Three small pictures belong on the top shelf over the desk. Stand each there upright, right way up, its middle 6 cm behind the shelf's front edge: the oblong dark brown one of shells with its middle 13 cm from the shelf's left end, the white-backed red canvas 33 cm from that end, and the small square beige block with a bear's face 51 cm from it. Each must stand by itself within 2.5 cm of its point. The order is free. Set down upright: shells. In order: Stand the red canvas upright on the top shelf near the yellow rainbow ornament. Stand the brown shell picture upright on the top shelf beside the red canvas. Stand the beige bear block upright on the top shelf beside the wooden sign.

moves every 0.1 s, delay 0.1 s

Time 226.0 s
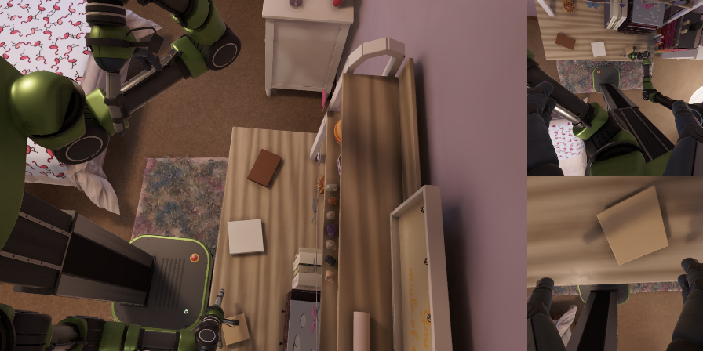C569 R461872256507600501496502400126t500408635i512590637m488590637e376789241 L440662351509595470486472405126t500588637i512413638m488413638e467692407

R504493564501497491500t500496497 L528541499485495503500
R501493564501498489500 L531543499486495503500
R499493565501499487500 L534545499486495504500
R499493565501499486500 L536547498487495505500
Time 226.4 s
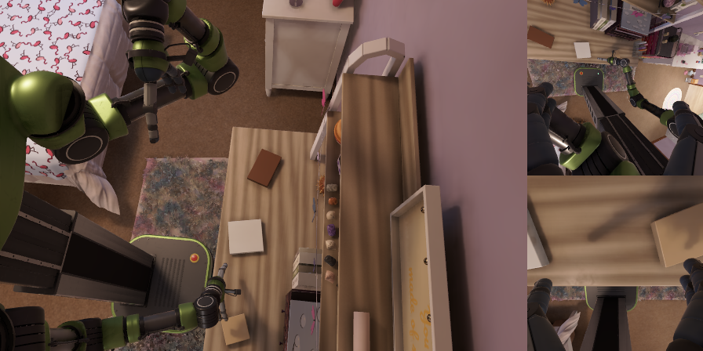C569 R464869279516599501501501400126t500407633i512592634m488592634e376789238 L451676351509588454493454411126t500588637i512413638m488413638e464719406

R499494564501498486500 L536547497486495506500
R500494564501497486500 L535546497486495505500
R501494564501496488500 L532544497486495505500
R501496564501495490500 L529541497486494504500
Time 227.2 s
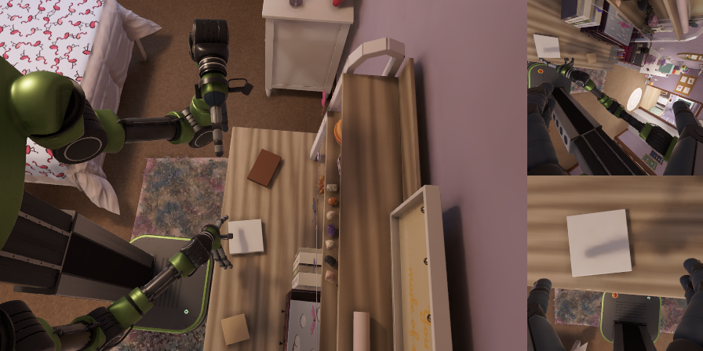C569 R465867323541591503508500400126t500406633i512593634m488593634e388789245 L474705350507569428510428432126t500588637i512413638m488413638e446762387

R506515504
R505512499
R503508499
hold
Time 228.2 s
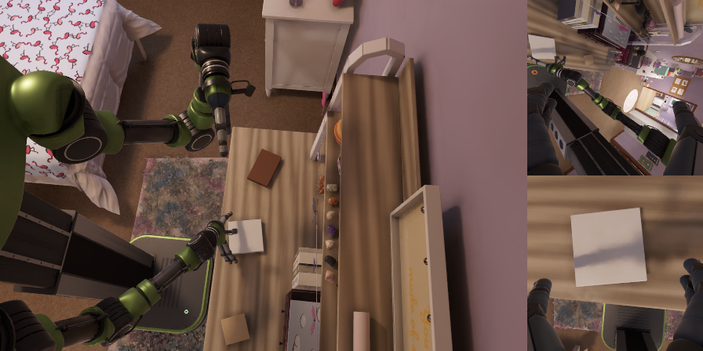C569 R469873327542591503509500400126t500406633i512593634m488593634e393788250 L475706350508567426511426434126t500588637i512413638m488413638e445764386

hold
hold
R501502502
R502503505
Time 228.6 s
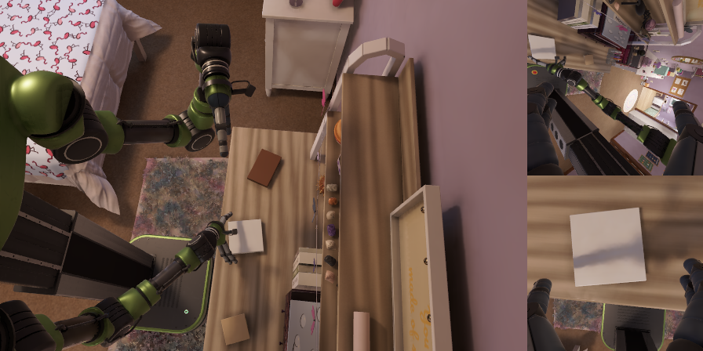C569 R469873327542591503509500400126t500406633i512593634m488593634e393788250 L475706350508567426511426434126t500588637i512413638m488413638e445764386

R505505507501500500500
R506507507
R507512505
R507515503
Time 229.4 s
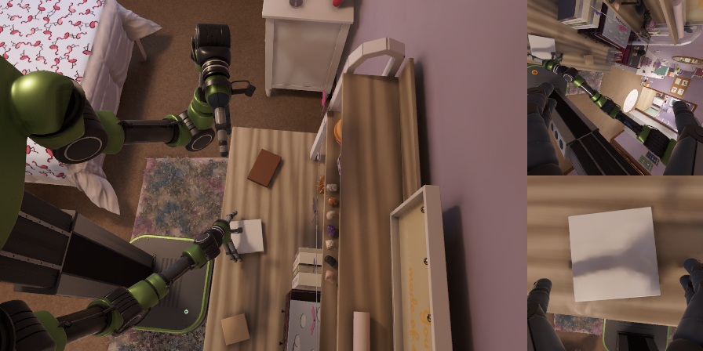C569 R473880330542591504509500400126t500406633i512593634m488593634e399786257 L475706350508567426511426434126t500588637i512413638m488413638e445764386

R501505499
hold
hold
hold
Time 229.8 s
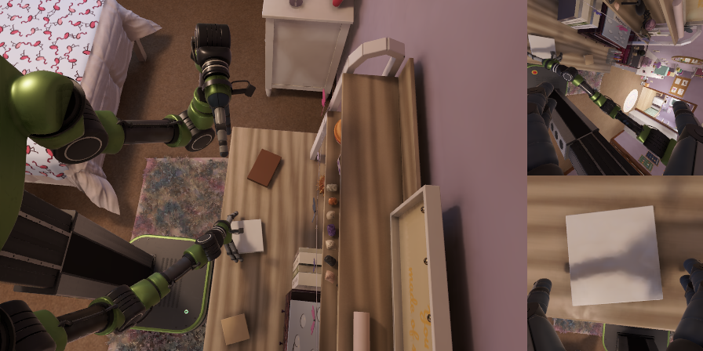C569 R474882330542591504509500400126t500406633i512593634m488593634e401786258 L475706350508567426511426434126t500588637i512413638m488413638e445764386

hold
R499503500
R499505500
R499506500
R499507499
R500507499
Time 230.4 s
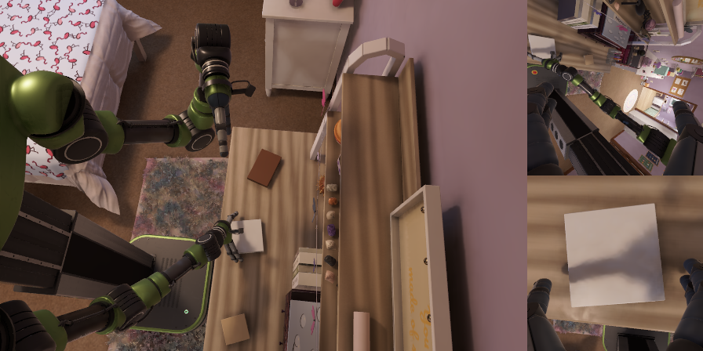C569 R474883330542591504509500400126t500406633i512593634m488593634e401785259 L475706350508567426511426434126t500588637i512413638m488413638e445764386

R499507499
R499507499
R499508500
R500508500
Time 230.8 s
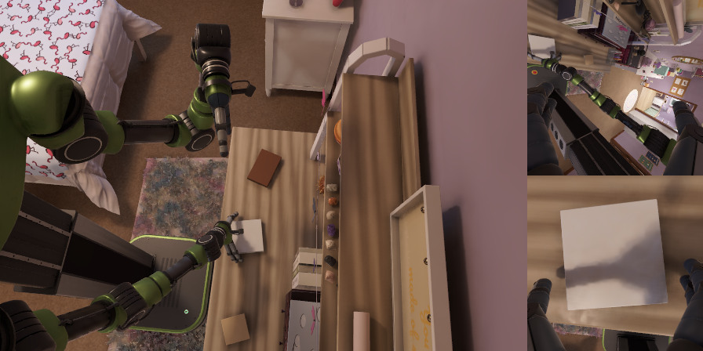C569 R474885330542591504509500400126t500406633i512593634m488593634e403785260 L475706350508567426511426434126t500588637i512413638m488413638e445764386

R500507500
R500507499
R499507499
R499508499
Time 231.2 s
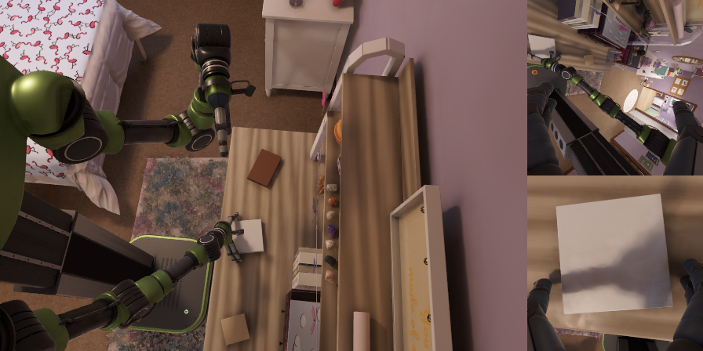C569 R474887330542591504509500400126t500406633i512593634m488593634e404784262 L475706350508567426511426434126t500588637i512413638m488413638e445764386

R500501499
R499501499
hold
R499501499m500501500
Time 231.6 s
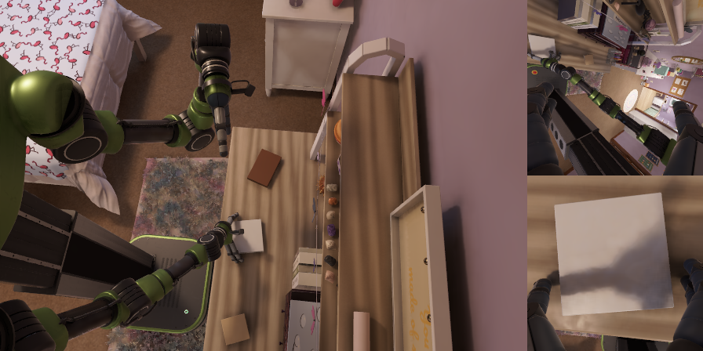C569 R474887330542591503509499400126t500406633i512593634m488593634e405784262 L475706350509567426511426434126t500588637i512413638m488413638e445764386

hold
hold
hold
R499498500
R499495500
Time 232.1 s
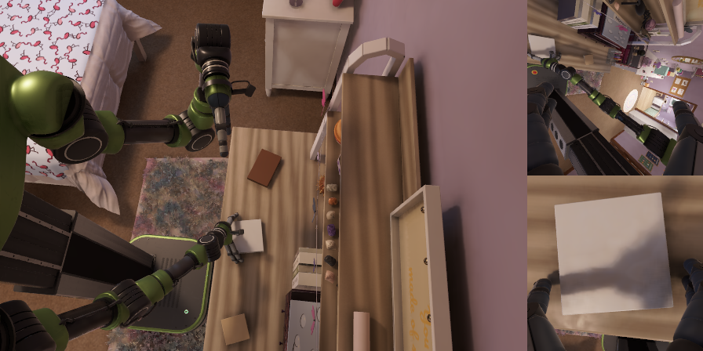C569 R474887330542591504509500400126t500406633i512593634m488594634e405784262 L475706350508567426511426434126t500588637i512413638m488413638e445764386

R500492500
R500493500
R500495500
hold
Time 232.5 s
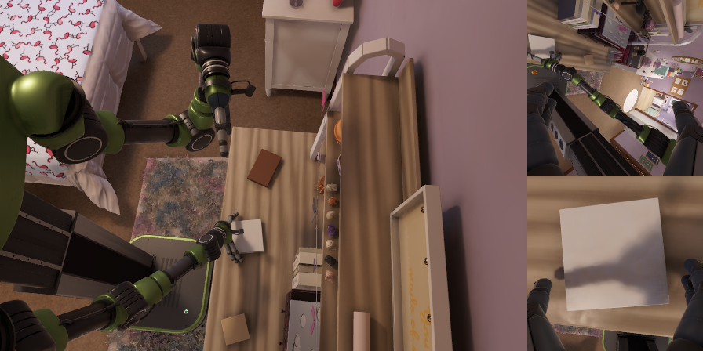C569 R474885330542591504509500400126t500406633i512593634m488594634e403785260 L475706350508567426511426434126t500588637i512413638m488413638e445764386

hold
hold
hold
Rt500505504i500495504m500497502
Rm500496502
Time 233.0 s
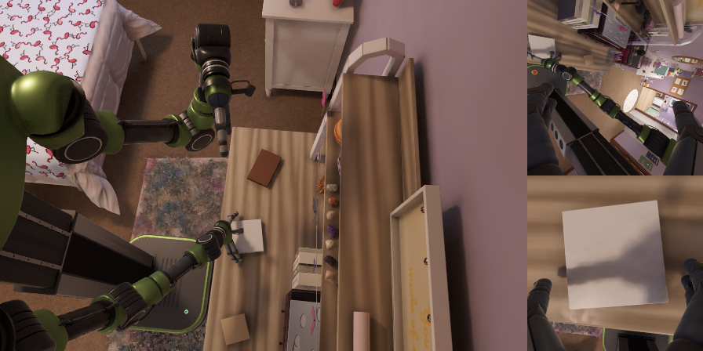C569 R474884330542591504509500400126t500406633i512593634m488594634e402785260 L475706350508567426511426434126t500588637i512413638m488413638e445764386

Rt500505504m500496502
Rt500504503i500494504m500497502
Rt500505504i500495504m500495504
Rt500505503i500495503
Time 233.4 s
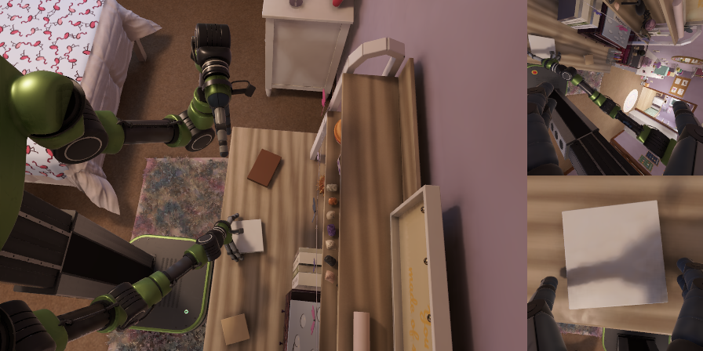C569 R474884330542591504509500400126t500413638i512586639m488590637e402785260 L475706350508567426511426434126t500588637i512413638m488413638e445764386

Rt500505504i500495504m500495504
Rt500505504i500494504m500494504
Rt500505503i500494503m500494504
Rt500509504i500492504m500493504
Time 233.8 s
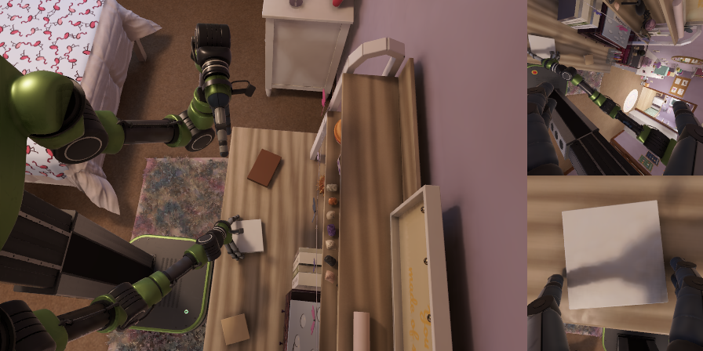C569 R474884330542591504509500400126t500418642i512580644m488583641e402785260 L475706350508567426511426434126t500588637i512413638m488413638e445764386

Rt500510503i500493503m500494504
Rt500506501m500494503
Rt500498499i500496500m500494502
Rt500502501i500498501m500497501
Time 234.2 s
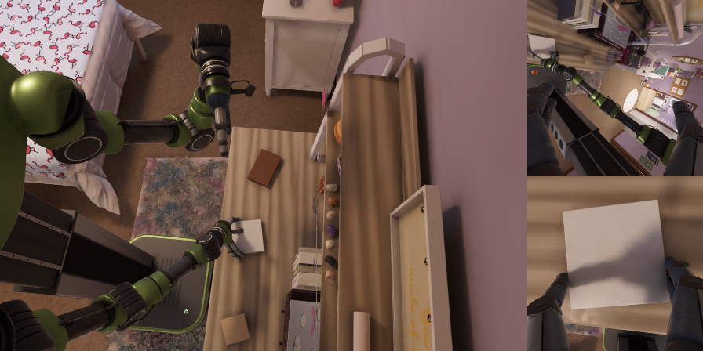C569 R474884330542591504509500400126t500427645i512574646m488577645e402785260 L475706350508567426511426434126t500588637i512413638m488413638e445764386

Rt500509503i500495502m500495502
Rt500518505i500491503m500493503
Rt500520505i500487504m500488504
Ri500486504
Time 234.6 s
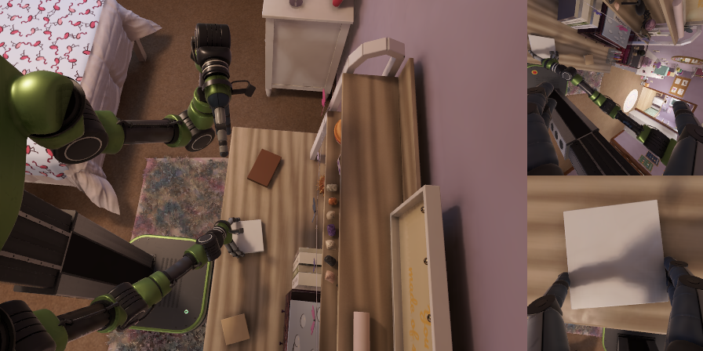C569 R474884330542591504509500400126t500430646i512572647m488574646e402785260 L475706350508567426511426434126t500588637i512413638m488413638e445764386

Ri500485504m500487505
Rt500515503m500488504
hold
hold
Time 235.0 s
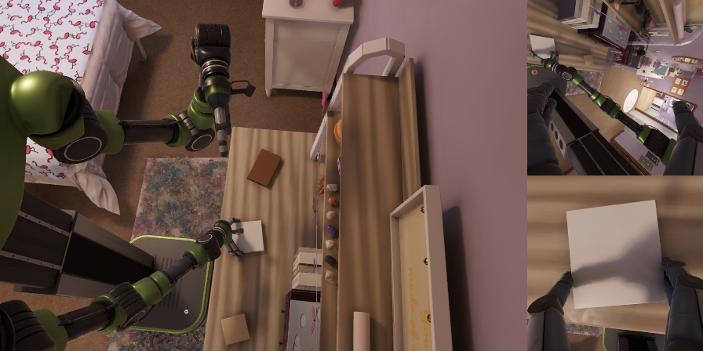C569 R474884330542591504509500400119t500434647i512569648m488571647e402785260 L475706350509567426511426434126t500588637i512413638m488413638e445764386

Ri500487503m500488503
hold
R499501500
R499496500t500511502i500487503m500488503
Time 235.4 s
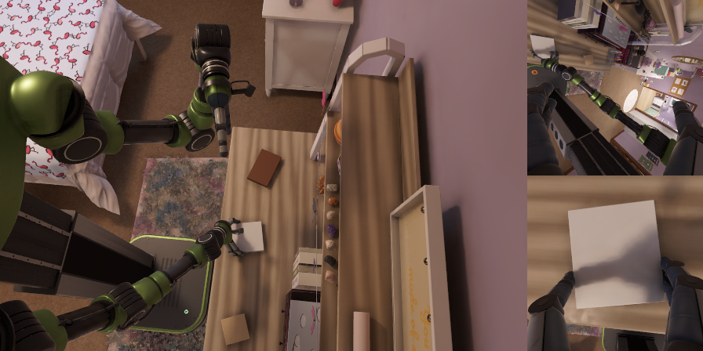C569 R474884330542591503509500400115t500437648i512568648m488570648e402785260 L475706350508567426511426434126t500588637i512413638m488413638e445764386

R499490500
R500478500
R500467499501501499500t500512502i500488502m500492502 L498501498
R501453497504501500500 L499507499498499500500
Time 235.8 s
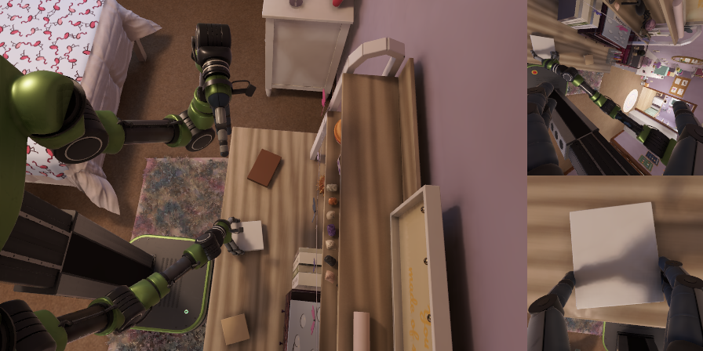C569 R474879330542591504509500400111t500438648i512565649m488566649e400786258 L476706350508567426511426434126t500588637i512413638m488413638e445764386

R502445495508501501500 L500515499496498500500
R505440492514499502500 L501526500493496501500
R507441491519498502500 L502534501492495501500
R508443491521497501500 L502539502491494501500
